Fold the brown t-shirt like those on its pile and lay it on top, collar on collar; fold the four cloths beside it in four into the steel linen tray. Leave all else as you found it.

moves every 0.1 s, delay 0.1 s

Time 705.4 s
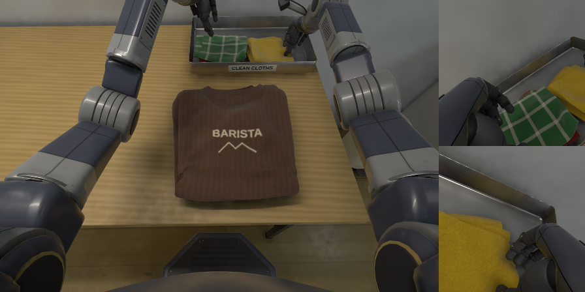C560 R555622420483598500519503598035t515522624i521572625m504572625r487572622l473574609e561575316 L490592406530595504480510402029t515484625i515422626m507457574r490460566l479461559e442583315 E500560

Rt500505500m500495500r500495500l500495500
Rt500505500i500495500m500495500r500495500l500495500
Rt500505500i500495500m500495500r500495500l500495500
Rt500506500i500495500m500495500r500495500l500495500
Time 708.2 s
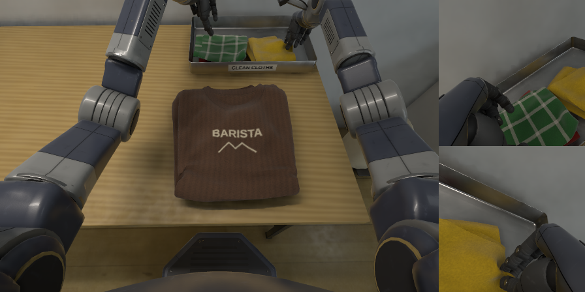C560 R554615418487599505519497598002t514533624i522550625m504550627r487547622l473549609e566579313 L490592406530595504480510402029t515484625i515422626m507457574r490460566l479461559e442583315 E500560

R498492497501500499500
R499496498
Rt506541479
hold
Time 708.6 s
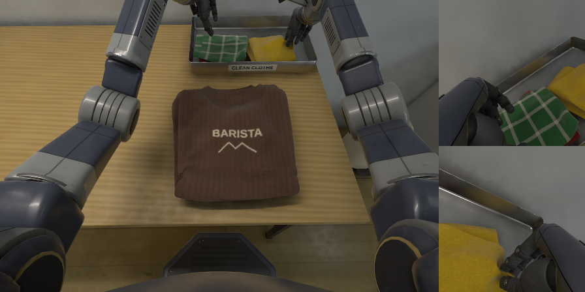C560 R554613418487599506519496598002t514533624i522550625m505550627r487547622l473549609e567580312 L490592406530595504480510402029t515484625i515422626m507457574r490460566l479461559e442583315 E500560

hold
hold
hold
R500499499
R500499500
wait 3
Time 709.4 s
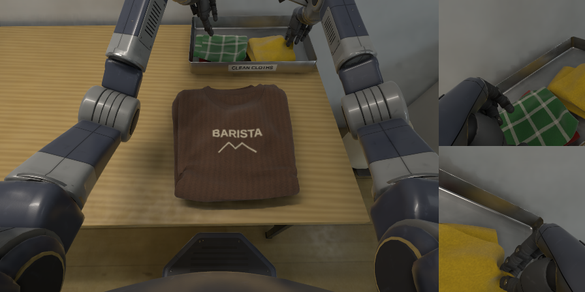C560 R554613418487599506519497598002t514533624i522550625m505550627r487547622l473549609e567579313 L490592406530595504480510402029t515484625i515422626m507457574r490460566l479461559e442583315 E500560

R499497498
R499494498e498494501 L500495499e501494500
R500488498e498487501 L500488499e501487500
R500482498e498481501 L499481498e500481500
R500477498e498477501 L499477498e500478501
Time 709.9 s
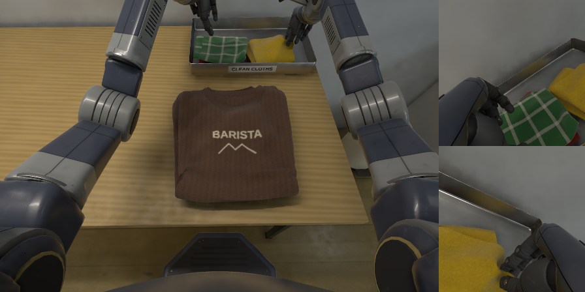C560 R554613418487599506519496598002t514533624i522550625m505550627r487547622l473549609e567578312 L490592406531595504480510402029t515484625i515422626m507457574r490460566l479461559e442582314 E500560

R499472498e498475502 L499473499e501475502
R499474499e498476502 L500475499e502476502
R500480499e498479501 L500480498e501480501
R500483498e498481501 L499483498e501481500
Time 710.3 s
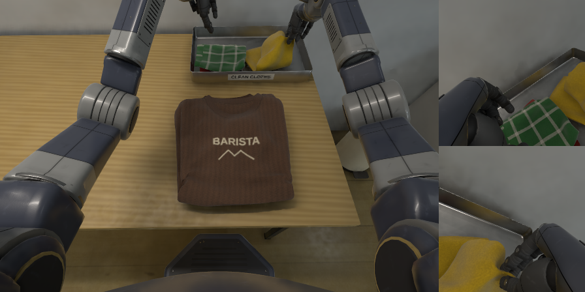C560 R554611418487599506519496598002t514533624i522550625m505550627r487547622l473549609e567577313 L490590406531595504480510402029t515484625i515422626m507457574r490460566l479461559e442581315 E500560

R499481498e498479501 L499481499e501480500
R499480498e498479501 L500480499e501479500
R500479498e498479501 L500480498e501479501
R500480498e498479501 L499481498e500480500
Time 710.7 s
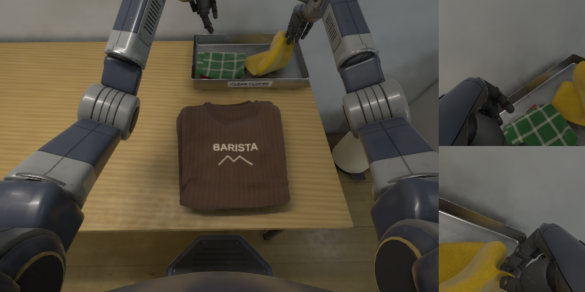C560 R554611418487599506519496598002t514533624i522550625m505550627r487547622l473549609e567578313 L490590406530595504480510402029t515484625i515422626m507457574r490460566l479461559e442581315 E500560

R500480498e498479501 L499481499e500479500
R499481498e497478501 L499481499e501479500
R499479499e497477501 L500478498e501478500
R499478499e498477502 L500479498e501478501
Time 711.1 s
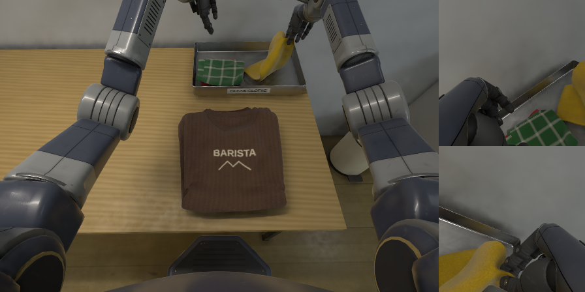C560 R554612418487599506519496598002t514533624i522550625m505550627r487547622l473549609e567578312 L490591406530595504481510402029t515484625i515422626m507457574r490460566l479461559e442581315 E500560

R499479498e498479501 L499480499e501479501
R500481498e498480501 L499482499e501480500
R500485498e498481501 L500484498e501482499
R500490498e498485500 L500490498e501487499
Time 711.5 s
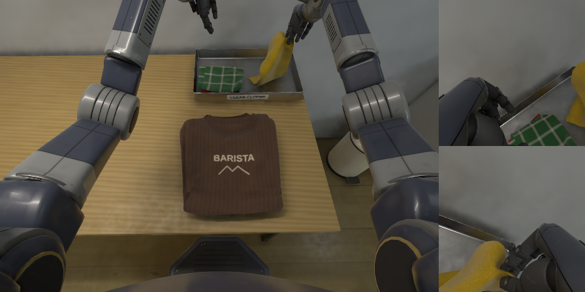C560 R554611418487599506519496598002t514533624i522550625m505550627r487547622l473549609e567578312 L490591406530595504480510402029t515484625i515422626m507457574r490460566l479461559e442581315 E500560

hold
hold
hold
hold
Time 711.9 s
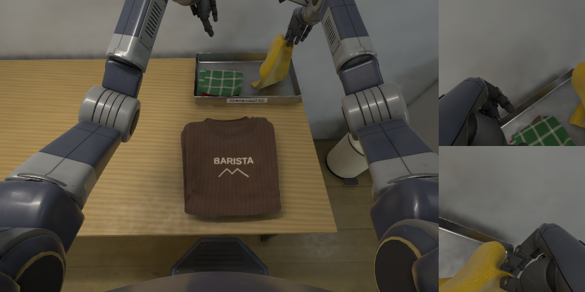C560 R554613418487599506519497598002t514533624i522550626m505550627r487547622l473549609e567579312 L490592406530595504480510402029t515484625i515422626m507457574r490460566l479461559e442583314 E500560

R499498498
hold
hold
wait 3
R498492497503499499500 L493500496500499498500
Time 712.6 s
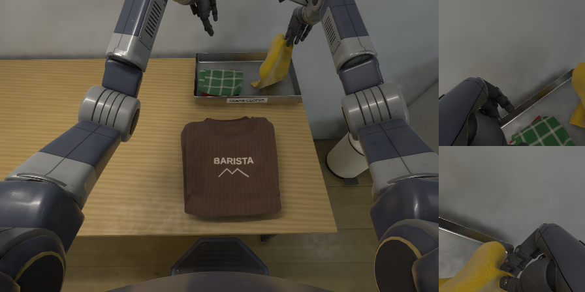C560 R554613418487599506519496598002t514533624i522550626m505550627r487547622l473549609e567579312 L490592406530595504480510402029t515484625i515422626m507457574r490460566l479461559e442583314 E500560

R496485495505498498500 L487500493500498496500
R494478493507498498500 L479500490500497494500
R492473492510497497500 L473501487500497492500
R492469491512496496500 L469502485500496490500
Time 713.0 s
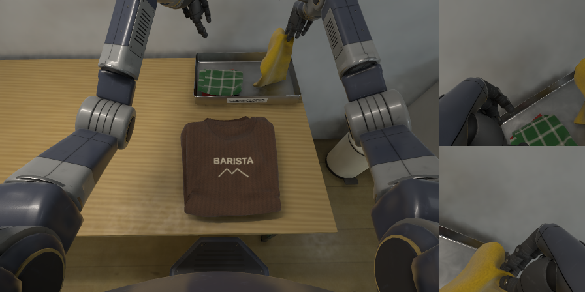C560 R552605416491598517515485598002t514534624i522550626m505550627r487547622l473549609e570584309 L483592402538592505485512402029t515484625i515422626m507457574r490460566l479461559e437590311 E500560

R491466491513496496500 L468503484500496489500
R491466490513496496500 L467504483500496489500
R490468490513495496500 L467504483500496489500
R490469490513495497500 L467504483500496490500
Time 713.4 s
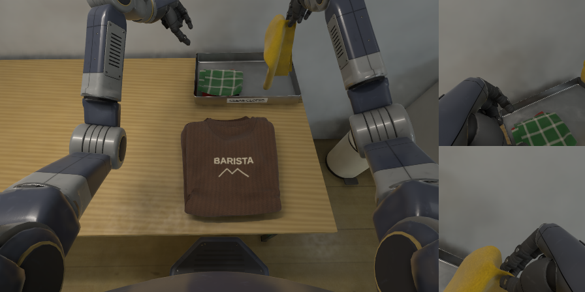C560 R549590414495594535508465593002t515534624i522551626m505551627r487547622l473549609e574589306 L469594396553585509494514401029t515484625i515422626m507457574r490460566l479461559e430601303 E500560

R491470490512496498500 L468505482499496490500
R492470490511496498500e506501496 L469507481499496491500
R491469490511495498500e506499497 L470508481500497491500
R491471490511495499500e504501497 L470508481500497491500
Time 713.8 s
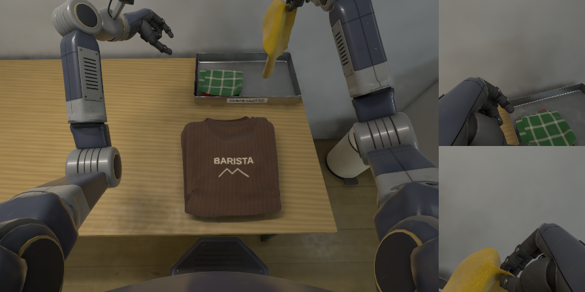C560 R545577411496586551500449586001t515535624i522551626m505551627r487547622l473549609e577590303 L456597389563576512502514401029t515484625i515422626m507457574r490460566l479461559e427609294 E500560

R490473489510496499500e503503497 L469509480500497491500
R490474489511496499500 L470510480500496491500
R490475489511496499500 L470511481500496491500
R490478488510495499500 L471511481500497491500
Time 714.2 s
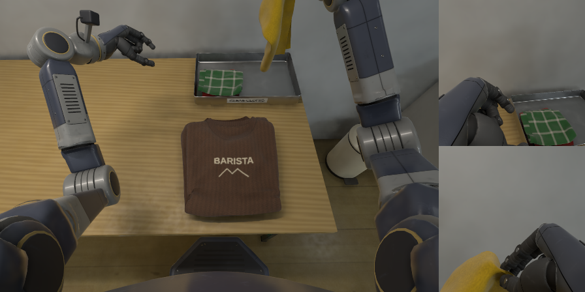C560 R540566407494577563494436577001t515535624i522551626m505551628r487547622l473549609e578592302 L443601381573567516510513401029t515484625i515422626m507457574r490460566l479461559e425616286 E500560

R489480488509495499500t505539480 L471510481500497491500
R489483488508493500500 L471511481499497492500
R488484488506492501500 L471511481500497492500
R488484487504492502500 L471512480500497492500
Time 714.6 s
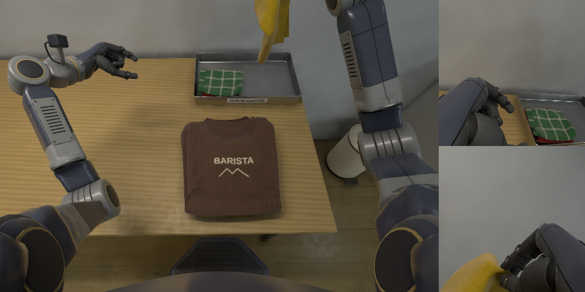C560 R535558403487570571487428568001t515535624i522552626m505551628r487547622l473549609e579594300 L430606373580557520516511402029t515484625i515422626m507457574r490460566l479461559e425620279 E500560

R487484487504491502500 L472512480500497492500
R486486487505491501500 L472513481500497492500
R485488486504491501500 L472514481500497493500
R484489486504491502500 L472513481500497493500
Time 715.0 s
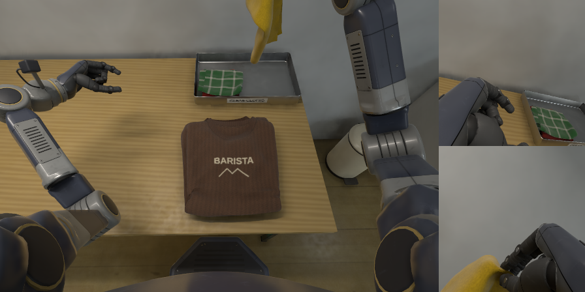C560 R528552397476565572480424562001t516536624i522552626m505551628r487547622l473549609e580593300 L418611365585547524522509403029t515484625i515422626m507457574r490460566l479461559e424623273 E500560

R485489486504492502500 L473513481499497492500
R486491486504492501500e504499498 L475513482500497493500
R487494487504493501500e505499498 L479512483500498494500
R489496490503494501500e502501498 L484509487500498495500
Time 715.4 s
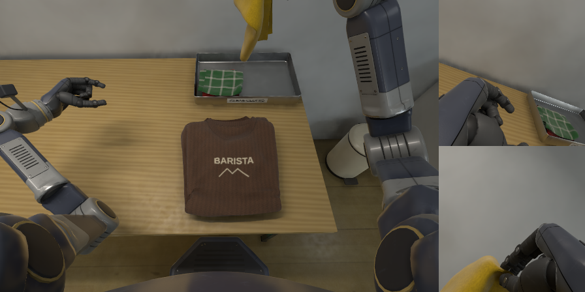C560 R522548392467560573475420554001t516536624i522552626m505551628r487547622l473549609e582594299 L407617358588538527527506404029t515484625i515422626m507457574r490460566l479461559e423624270 E500560

R492498492502496501500 L489506491500499497500
R496498495 L494503495500499498500
R499499498500499500500
hold
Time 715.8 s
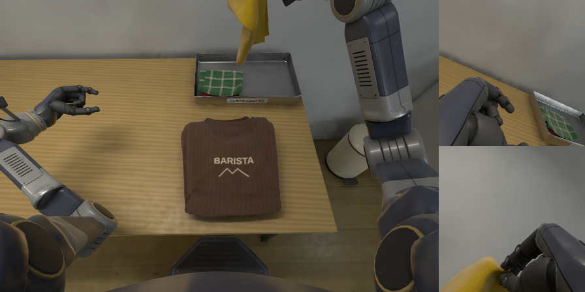C560 R519548390464559572473419552001t516536624i522552626m505551628r487547622l473549609e582594299 L404619356589535529529505404029t515484625i515422626m507457574r490460566l479461559e423624269 E500560

hold
hold
hold
hold
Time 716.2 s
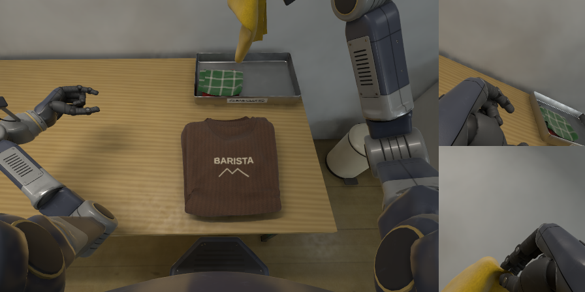C560 R519548390464559572473419552001t516536624i522552626m505551628r487547622l473549609e582594299 L404619356589535529529505404029t515484625i515422626m507457574r490460566l479461559e423624269 E500560

R501499498
hold
hold
R501500499
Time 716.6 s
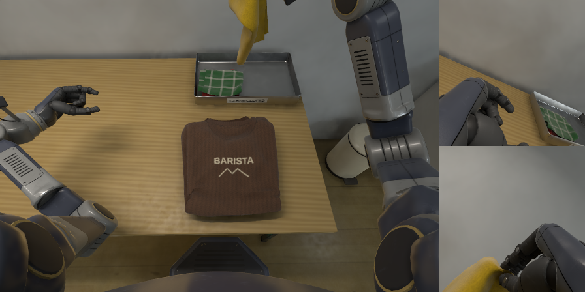C560 R519548390464559572473419552001t516536624i522552626m505551628r487547622l473549609e582594298 L404618356589535529529505404029t515484625i515422626m507457574r490460566l479461559e423624269 E500560

hold
hold
hold
hold
B500502500
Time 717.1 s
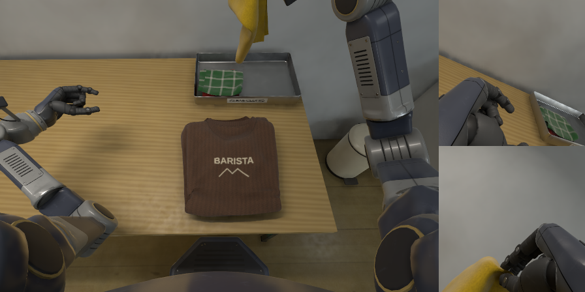C560 R519548390464559572473419552001t516536624i522552626m505551628r487547622l473549609e582594298 L404618356589535529529505404029t515484625i515422626m507457574r490460566l479461559e423624269 E500560

B499508500
B498518500
B497528499
B496538499
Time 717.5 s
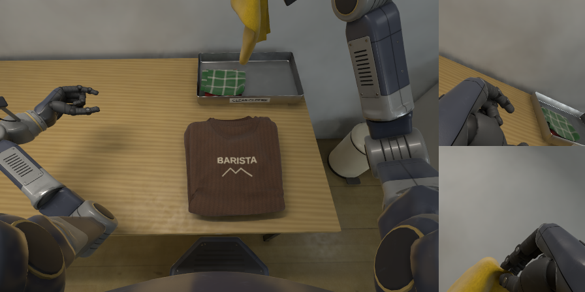C560 R519548390463559572474419552001t516536624i522552626m505551628r487547622l473549609e580594298 L403618356589535529529505404029t515484625i515422626m507457574r490460566l479461559e421624269 E500560

R494498498 B495546499
B494552499
B493557499
B493561499
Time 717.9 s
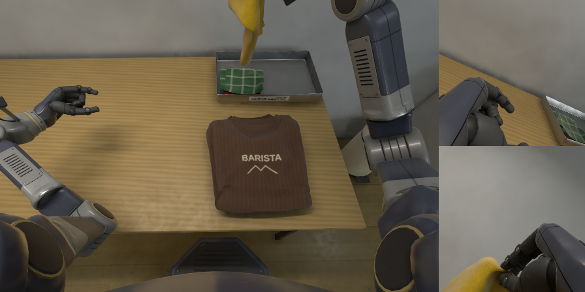C560 R519548390464559572473419552001t516536624i522552626m505551628r487547622l473549609e582594298 L404618356589535529529505404029t515484625i515422626m507457574r490460566l479461559e423624269 E500560

B493563499
L499500499 B493564499
B493563499
B493560499
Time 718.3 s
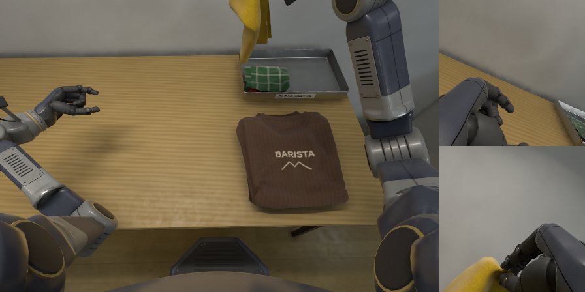C560 R519548390464559572473419552001t516536624i522552626m505551628r487547622l473549609e582594298 L404619356589535529529505404029t515484625i515422626m507457574r490460566l479461559e423624269 E500560

B493555499
B494549499
B495542499
B496534499
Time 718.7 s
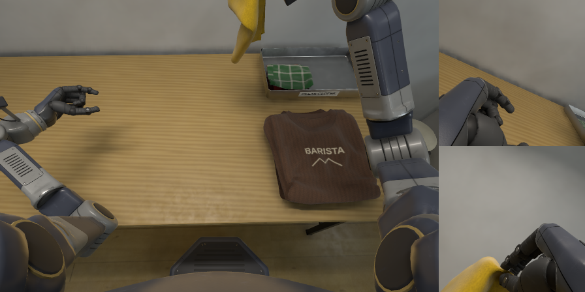C560 R520548390464559572473419552001t516536624i522552626m505551628r487547622l473549609e583594299 L404619356589535529529505404029t515484625i515422626m507457574r490460566l479461559e424624269 E500560

B498524499
B499514500
hold
hold
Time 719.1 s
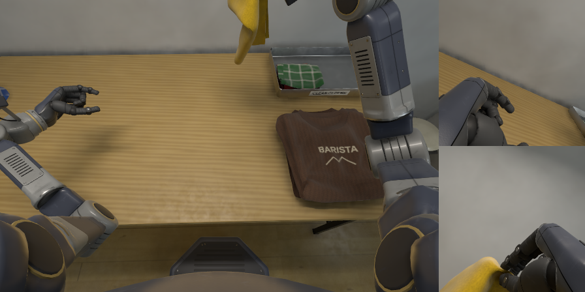C560 R520548390464559572473419552001t516536624i522552626m505551628r487547622l473549609e583594298 L405619356589535529529505404029t515484625i515422626m507457574r490460566l479461559e424624269 E500560

hold
hold
hold
hold
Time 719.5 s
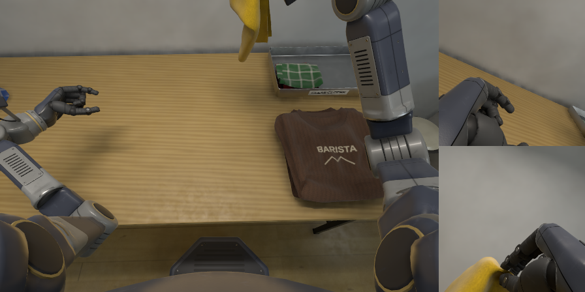C560 R519548390464559572473419552001t516536624i522552626m505551628r487547622l473549609e582594298 L404618356589535529529505404029t515484625i515422626m507457574r490460566l479461559e423624269 E500560

hold
hold
hold
hold
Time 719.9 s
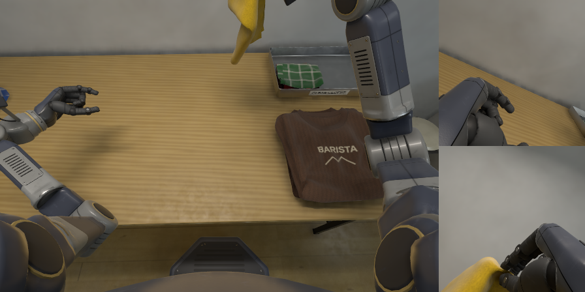C560 R519548390464559572473419552001t516536624i522552626m505551628r487547622l473549609e582594298 L404619356589535529529505404029t515484625i515422626m507457574r490460566l479461559e423624269 E500560

R496500496500498500500
R490502493500495500500
R485504491500492499500
R481505489499490499500
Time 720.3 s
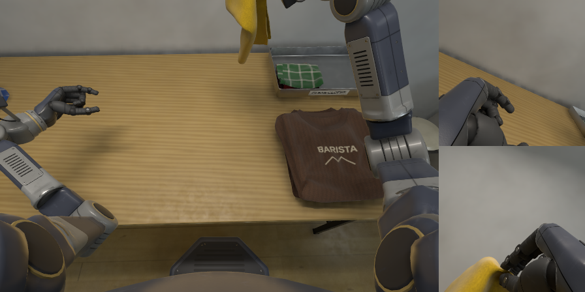C560 R515549388459559569469419551001t516536624i522552626m505551628r487547622l473549609e582594298 L404619356589535529529505404029t515484625i515422626m507457574r490460566l479461559e423624269 E500560

R477506487499488499500
R474506485499486499500
R473506485499486499500
R472506485499486499500
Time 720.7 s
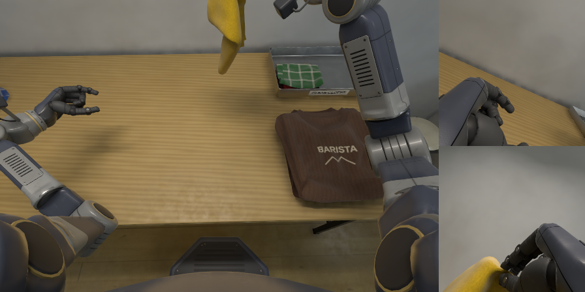C560 R504552383448561559459421545001t517536624i522552626m505551627r487547622l473549609e582593299 L404619356589535529529505404029t515484625i515422626m507457574r490460566l479461559e423624269 E500560

R472507485500486499500
R473507486499486498500
R473507486499486498500
R473506485499486499500e491497507
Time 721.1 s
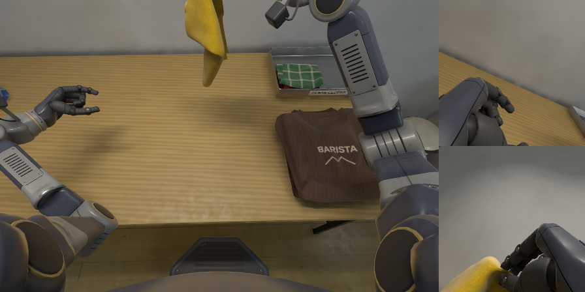C560 R491555376438564547448423536001t517536624i522552626m505550627r487547622l473549609e579592302 L404619356589535529529505404029t515484625i515422626m507457574r490460566l479461559e423624269 E500560

R473507485499486499500e489497507
R473507486499486499500e486498508
R473506485499486499500
R473506485499486499500
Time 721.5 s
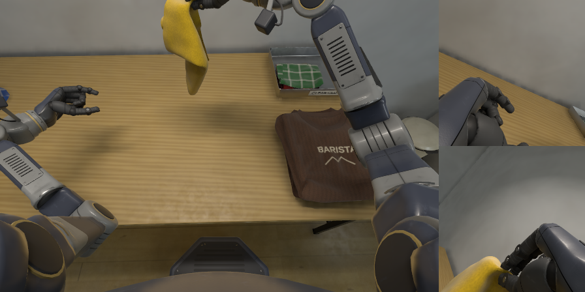C560 R479559370431565532440424526000t518536624i522552626m505550627r487547622l473549609e573592305 L404619356589535529529505404029t515484625i515422626m507457574r490460566l479461559e423624269 E500560

R475506487499487499500
R478505489499488499500
R484503491500491499500
R489503492500494500500
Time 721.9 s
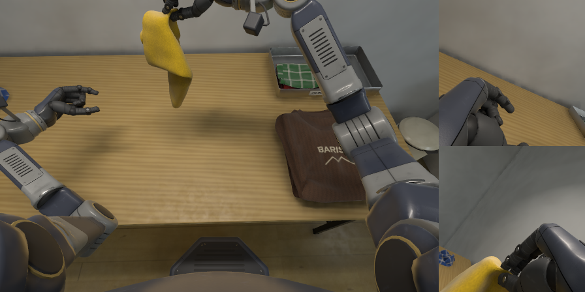C560 R469561365428567518435426516000t518536624i522552626m505550627r487547622l473549609e567591308 L404619356589535529529505404029t515484625i515422626m507457574r490460566l479461559e423624269 E500560

R495502495500497500500
hold
hold
hold
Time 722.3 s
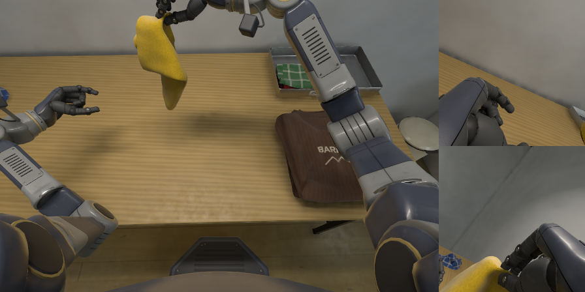C560 R467562364428567516435426514000t518536624i522552626m505549627r487547622l473549609e565591308 L404619356589535529529505404029t515484625i515422626m507457574r490460566l479461559e423624269 E500560

hold
hold
hold
hold
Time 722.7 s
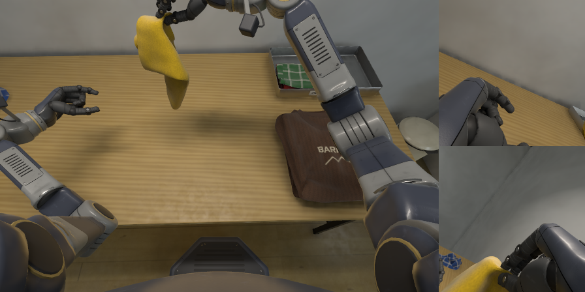C560 R467562364428567517435426514000t518536624i522552626m505549627r487547622l473549609e565591308 L404619356589535529529505404029t515484625i515422626m507457574r490460566l479461559e423624269 E500560

hold
hold
hold
hold
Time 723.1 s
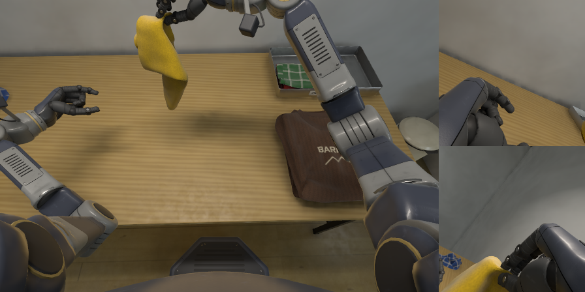C560 R467562364428567517435426514000t518536624i522552626m505549627r487547622l473549609e565591308 L404619356589535529529505404029t515484625i515422626m507457574r490460566l479461559e423624269 E500560

hold
hold
hold
hold
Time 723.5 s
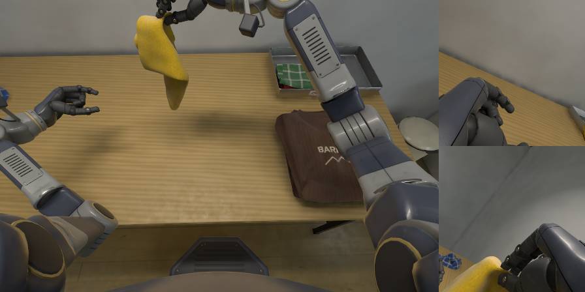C560 R467562364428567517435426514000t518536624i522552626m505549627r487547622l473549609e565591308 L404619356589535529529505404029t515484625i515422626m507457574r490460566l479461559e423624269 E500560

hold
hold
hold
hold
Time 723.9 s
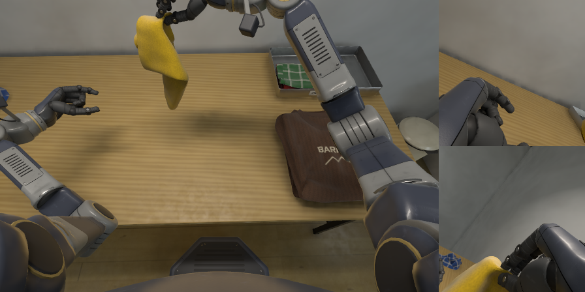C560 R467562364428567517435426514000t518536624i522552626m505549627r487547622l473549609e565591308 L404619356589535529529505404029t515484625i515422626m507457574r490460566l479461559e423624269 E500560

hold
hold
hold
hold
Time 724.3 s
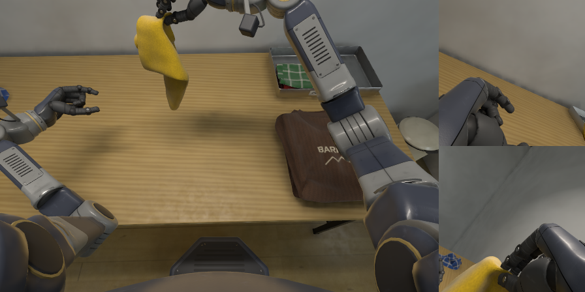C560 R467562364428567517435426514000t518536624i522552626m505549627r487547622l473549609e565591308 L404619356589535529529505404029t515484625i515422626m507457574r490460566l479461559e423624269 E500560

hold
hold
hold
L505495499500501499500t500498500i500502500
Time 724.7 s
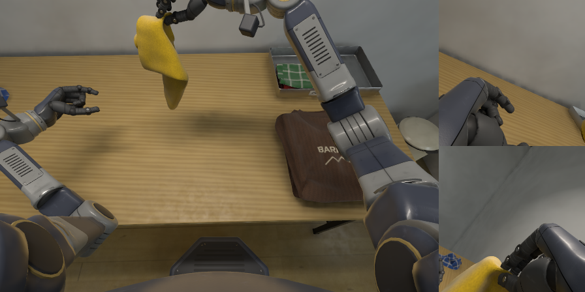C560 R467562364428567517435426514000t518536624i522552626m505549627r487547622l473549609e565591308 L404619356589535529529505404029t515484625i515422626m507457574r490460566l479461559e423624269 E500560

L509490499500502498500t500493499i500507499m500500499r500500499l500500499
L514485500501503498500t500497500i500503500m499500500r499500500l500500501
L518481500501503497500t500494499i500506499m500500499l500500499
L521479500501504496500t500501500i500499500m500500501r500500501l500500501
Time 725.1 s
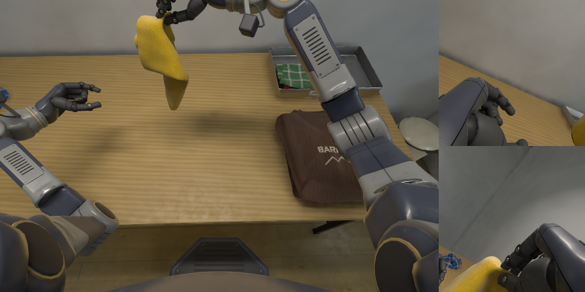C560 R467562364428567517435426514000t518536624i522552626m505549627r487547622l473549609e565591308 L409613356591531526525505403022t515479624i515427625m506457574r490460566l479461560e424624270 E500560

L522477500501505496500
L523475500501505496500m500500501
L523475500501505495500
L523475501501505495500
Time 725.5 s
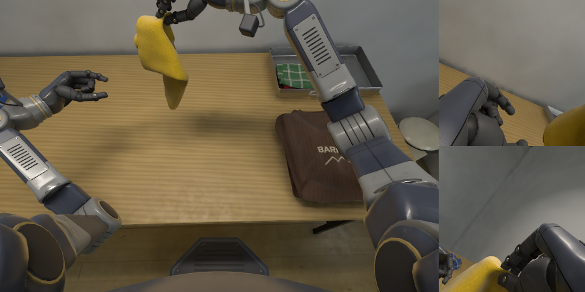C560 R467562364428567517435426514000t518536624i522552626m505549627r487547622l473549609e565591308 L419603356595525519519504402024t515480624i515426625m506457575r490460566l479461560e425624271 E500560

L523475501501505495500
L523476500501505496500
L523476500501505496500
L521478500501504496500
